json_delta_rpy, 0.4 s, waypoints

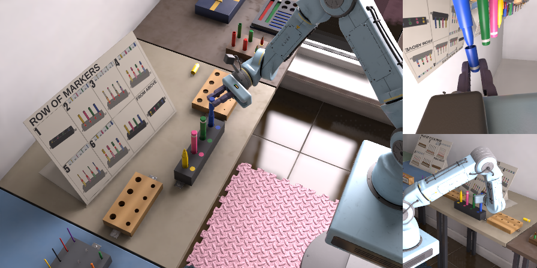R 614 -1 154, 49 85 -17, -87 50 0, 16. Base. Camera 219 863 1207, 27 -55 -79, -89 -45 0

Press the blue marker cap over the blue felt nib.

{"arm": {"position": {"x": -0.8, "y": -0.2, "z": -22.3}, "grip": 0.00}, "base": {"forward": 0.0, "left": 0.1, "turn_left": 0.0}}
